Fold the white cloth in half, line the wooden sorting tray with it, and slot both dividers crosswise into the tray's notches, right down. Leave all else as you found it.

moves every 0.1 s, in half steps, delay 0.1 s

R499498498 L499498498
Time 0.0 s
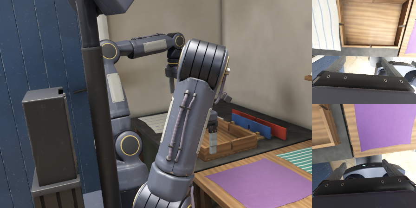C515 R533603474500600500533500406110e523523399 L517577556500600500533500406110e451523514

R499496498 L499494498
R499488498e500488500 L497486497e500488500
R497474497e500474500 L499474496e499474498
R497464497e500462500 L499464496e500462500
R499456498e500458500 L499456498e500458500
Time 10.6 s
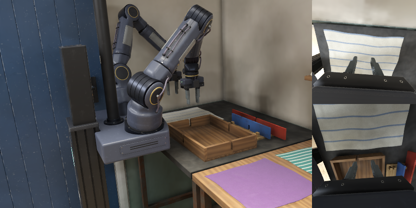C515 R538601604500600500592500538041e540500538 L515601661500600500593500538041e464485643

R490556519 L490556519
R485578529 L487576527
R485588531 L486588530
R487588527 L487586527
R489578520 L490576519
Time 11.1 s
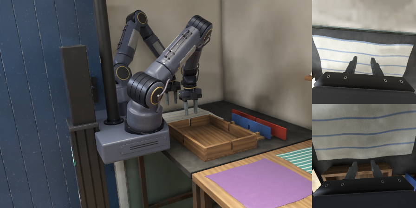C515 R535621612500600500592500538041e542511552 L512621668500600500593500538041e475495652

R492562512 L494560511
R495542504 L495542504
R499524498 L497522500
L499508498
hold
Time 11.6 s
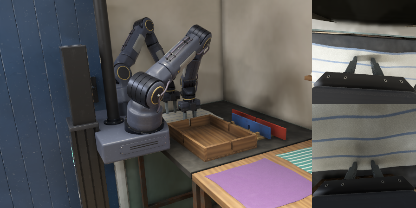C515 R534632613500600500592500538041e542518558 L511632670500600500593500538041e481502656

L500498497
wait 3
R497500497
R497502497 L499500498
R499504498 L499502498
R500506497 L499504498
R500504497 L499504498
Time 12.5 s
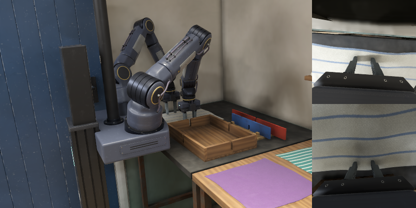C515 R534632613500600500592500538041e542518559 L511632670500600500593500538041e481502656

R500506497 L500504497
hold
hold
R500506497500502500490 L499504498500500500490
R500506494500502500490 L497504500500500500490
R500506494500500500490 L497504500500500500490
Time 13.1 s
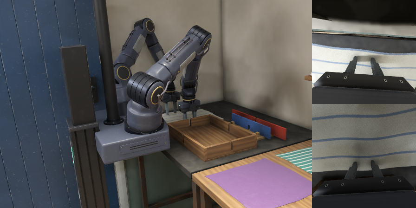C515 R534633613500600500593500538041e542518559 L511633670500600500593500538041e481503656

R502506496500500500490
R502506496500500500490 L499504498500500500490
R500506497500500500490 L499504498500500500490
R499506496500500500490 L499504498500500500490
R499506496500500500490 L499504498500500500490
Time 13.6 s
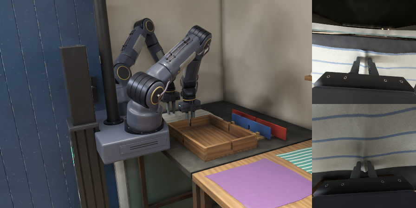C515 R534633613500600500593500538015e542518558 L511633670500600500593500538018e481503656

R499506496500500500493 L499504498500500500491
R500506497500500500495 L499504498500500500493
L499504498500500500495
hold
hold
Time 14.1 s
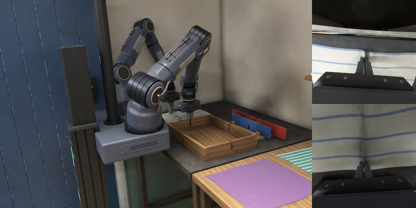C515 R534633613500600500593500538003e542518558 L511633670500600500593500538002e481503657

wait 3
R499494496500500500497 L496492498500500500497
R499480496 L497478497
R500454497 L497452497
R499430496 L497430497
R499410496 L499410498
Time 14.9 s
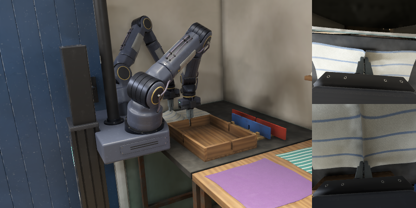C515 R534624613500600500593500538002e541513555 L511624670500600500593500537002e476497653

R500402497 L499400498
R499398498 L500398497
R499396498 L500396497
R497398497 L499396498
R497400497 L499398498
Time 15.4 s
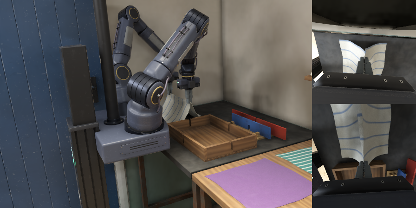C515 R534597613500600500593500538002e537500544 L511596670500600500593500537002e460485643

R500400497 L500398497
R499400496 L500398497
R500410487 L500408487
R503418476e492476462 L500418476
R505438454e494476450 L503438455
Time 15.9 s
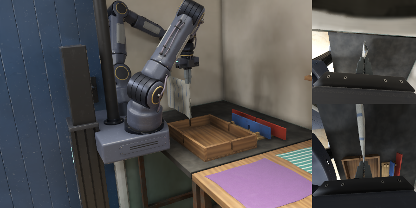C515 R534572611500600500593500538002e532492535 L511571668500600500593500537002e448479635

R508456435e491474437 L508456435
R507476413e488472421 L509476413501498502500
R509490397 L509490397
R513498389 L510498389
R511502390 L510500389499500498500
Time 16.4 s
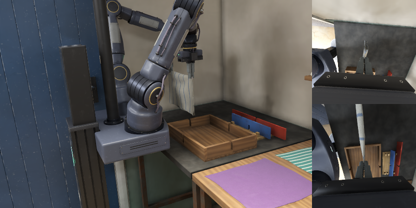C515 R537565588500600501593500538002e528484513 L514565645500600501592500538002e442478631

R511502390 L510502389
R510500389499498498500 L510504389
R510500389 L510504389
R510502389 L510502386
R511502390 L511502387
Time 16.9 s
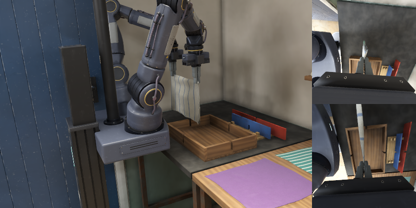C515 R540566558500600501592499539002e511479490 L517566615500600501592500538002e446477630

R511502390 L510504389
R513500389 L511504387499498498500
R511500390 L511502387
R509500400 L508502398e558504482
R505502417 L506502415498500501500
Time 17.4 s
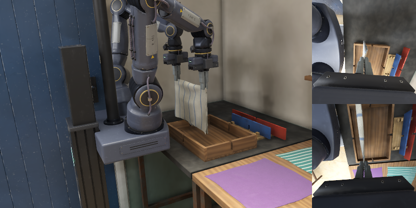C515 R544567529500600501592499538002e489478481 L520567586500600501592499539002e460477626

R504500441 L506500439
R503500463 L503500461
R501498483 L501500483
L499500496
hold
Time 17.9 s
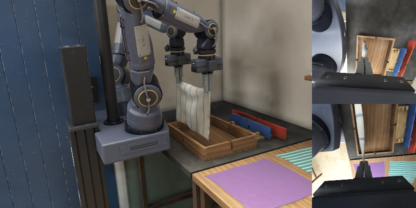C515 R545567520500600500592500539002e484478480 L521567576500600500592500539002e466478623

hold
hold
hold
R498500504 L498500504
hold
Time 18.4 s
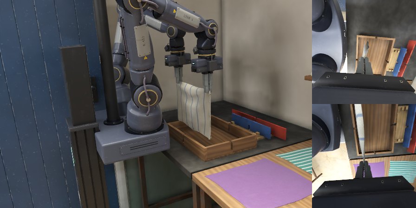C515 R545567520500600500592500538002e484478480 L521567577500600500592500539002e466478623

hold
hold
hold
hold
hold
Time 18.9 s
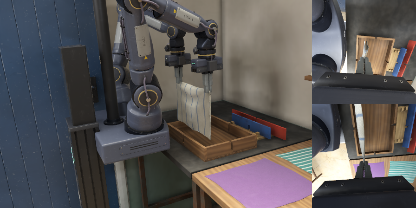C515 R545567520500600500592500539002e484478480 L521567577500600500592500539002e466478623

R494508500500498500500 L497508500
R493520498 L494520500
R489536496 L489536496
R485550495 L484548493500500497500
R477552491500500500500 L477552491
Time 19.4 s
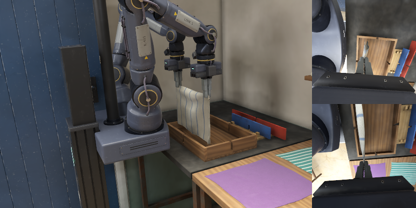C515 R543575520500600500592500539002e486478481 L519574576500600501592500539002e468478622

R472550489 L474550491
R489548496 L489550496
R512548508 L511550506
R534552515 L536552517
R548554522 L551552522
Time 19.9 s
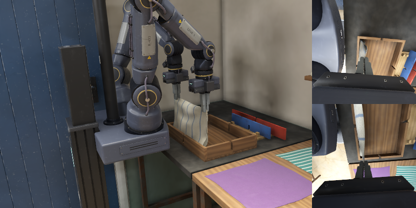C515 R545590520500600500592500539002e498478483 L521590577500600500592500539002e477480619

R556556526 L556556526
R556556526 L556556526
R556556526 L558556527
R558556527 L558558527e563542506
R559556526 L558558527
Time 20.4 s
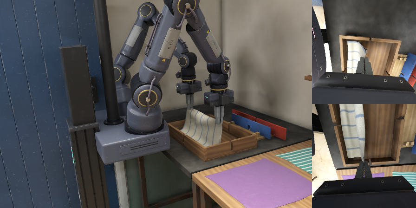C515 R559604527499600500592501539002e525486489 L536604583500600500592500539002e494490619

R556556526 L556554526
R552554524 L552552524
R547548521 L545550522
R540544519 L540546519
R534538515 L536538517
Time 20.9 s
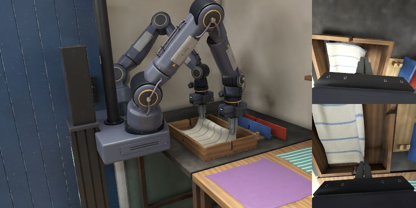C515 R574620533500600500592500539002e543497496 L550620590500600500592500539002e507501619

R531536515 L531536515
R527532513 L527532513
R520524511 L521524509
R511514506 L512514505
R503504503 L503506503
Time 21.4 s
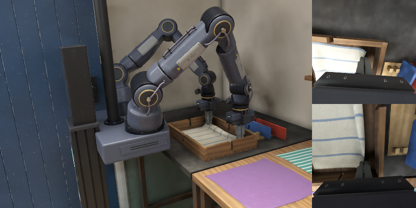C515 R580627536500600500592500539002e550504500 L556626592500600500592500539002e513508620

L500500503
hold
hold
R498498501500500500516 L499498498500500500516
hold
hold
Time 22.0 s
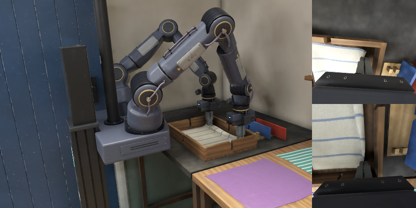C515 R580627536500600500592500539002e551504500 L557627592500600500592500539009e513508620

R497500500
hold
hold
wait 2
R500486500 L498488501
R500472500 L500472503
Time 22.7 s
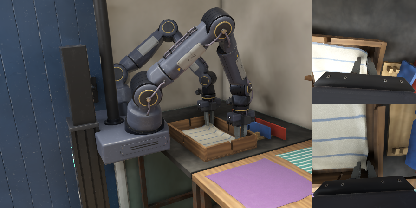C515 R580627536500600500592500539018e550504500 L557626592500600500592500539018e513508620

R501450502 L500450503e480480517
R502434506 L498434504
R509428513 L495426512
R514434525500500500503 L486430520500498500503
R522452544 L472440535
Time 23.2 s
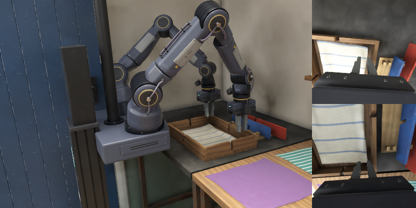C515 R582612537500600500592500539018e543497497 L556611594501600500592499539018e504499624

R532470565500500500505 L458448546498500501505
R539486580 L447458558
R543496587500500500503 L441466564500500500503
R545498593 L437466568e428472538
R545498593500500500503 L435466569501500502503
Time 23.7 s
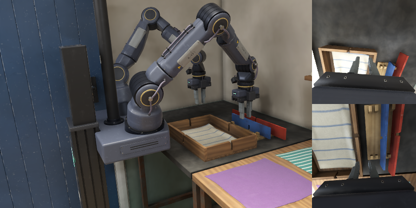C515 R592606557499600500592501539026e551504510 L544599608501600500592499539026e486489633

R544498591 L437466568500500503500
R546500590 L437466565
R544500588 L438468563
R539498580500500497503 L443470557500500500503
R530498559 L457478542
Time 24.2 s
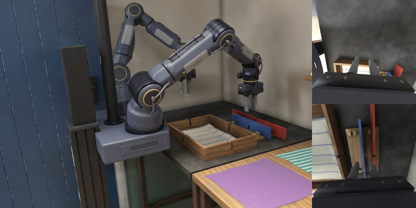C515 R605606581499600500592501539032e557518529 L528590626500600500592500539032e465483638

R517498535 L472486526
R509500513 L486492512
R503500503
R499498498
hold
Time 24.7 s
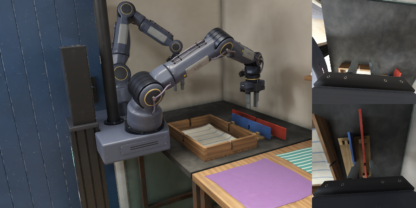C515 R609607588500600500592500539032e558522534 L523588631500600499592500539032e460482638

hold
hold
L500498497
R499498496
hold
hold
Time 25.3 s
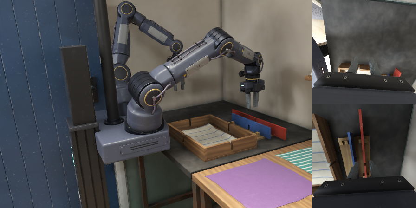C515 R608606588500600500592500539032e558521533 L523588631500600500592500539032e460482638

hold
R499510498
R499524498
R499544498
R497558500
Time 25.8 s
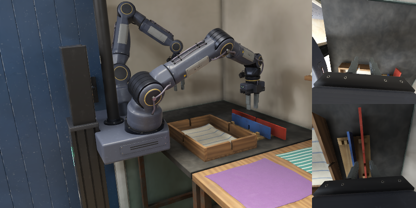C515 R609610588500600500592500539032e559524534 L523588631500600500592500539032e460482638

R497564500
R499556498
R500540497
R499526498
hold
